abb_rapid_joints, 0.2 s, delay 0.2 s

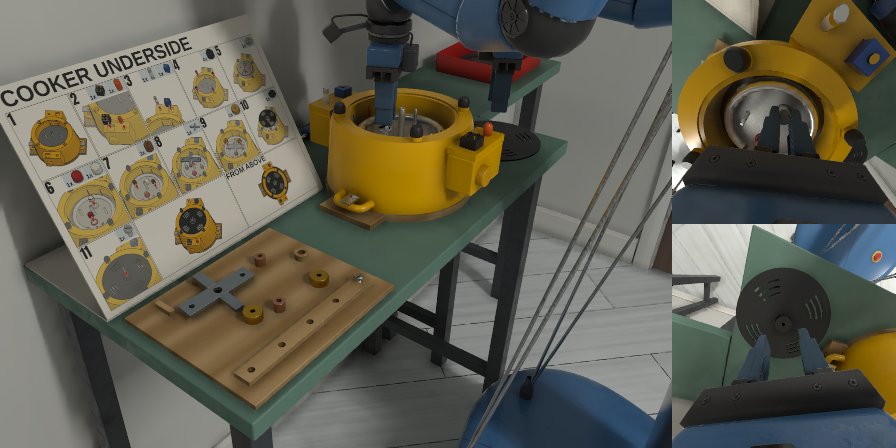R joints 18 -17 109 0 -92 -37, 320 -292 75, 0 0 -100, -34 94 0, 42. L joints -37 17 77 0 -94 -131, 451 -62 110, 0 0 -100, 21 -98 0, 16. Torso joints 785. Base. Camera 88 840 520, 38 -75 -54, -89 -45 0
T_ROB_R: MoveAbsJ [17.6,-16.6,108.8,-0.1,-92.0,-37.4], vmax, fine, tool0;
T_ROB_R: g_MoveTo 41.7;
T_ROB_L: MoveAbsJ [-36.9,17.5,76.9,-0.2,-94.5,-130.8], vmax, fine, tool0;
T_ROB_L: g_MoveTo 16.1;
Set_torso [784.9];
Set_base [0.0,0.0,0.0];

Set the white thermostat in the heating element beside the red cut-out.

T_ROB_L: MoveAbsJ [-36.6,17.6,75.4,0.3,-93.3,-131.1], vmax, fine, tool0;
T_ROB_L: g_MoveTo 0.2;
